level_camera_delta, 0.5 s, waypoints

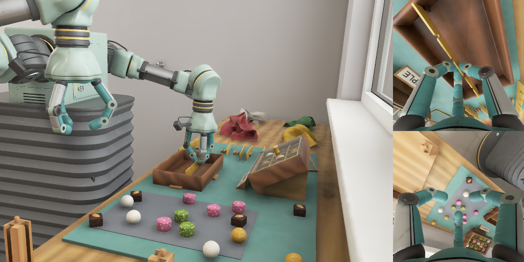R -216 154 646, 1 100 1, 23 -1 97, 44, tips 0 -30 132, 26 15 132, -26 15 132. L 20 325 1036, -3 100 1, -95 -3 33, 3, tips 0 9 147, 8 -5 146, -7 -5 147. Base. Camera 384, 1 22 97, 100 -4 0

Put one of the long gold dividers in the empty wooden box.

R500500500500500500501t500500500i500500500m500500500 L501502500499500501497t500494497i498505498m503505498 B500500500
